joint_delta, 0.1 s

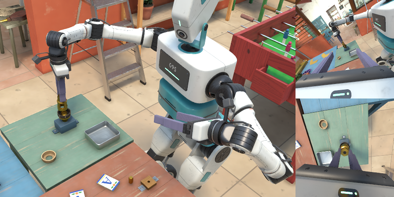R joints 99 32 -80 72 -87 104 -132, 558 -205 173, 4 3 -100, -11 -99 -3, 30. L joints 20 71 24 105 -41 88 -60, 369 286 355, 25 -92 -32, -93 -13 -35, 96. Torso joints 297. Base. Camera 888 910 1051, -45 -65 -61, -85 53 6

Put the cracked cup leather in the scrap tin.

R485597543595501426499470 L521506408566476400520478 B500500500
